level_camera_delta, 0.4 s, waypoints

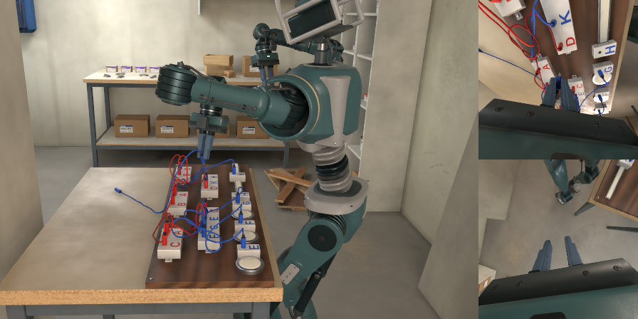R 126 274 1817, 17 96 -22, -80 0 -60, 26. L -98 412 1277, -14 96 -25, 89 1 -46, 11. Base. Camera 1432, 1 31 95, 100 -3 0

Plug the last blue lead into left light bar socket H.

R500500500 L585528495463499517496
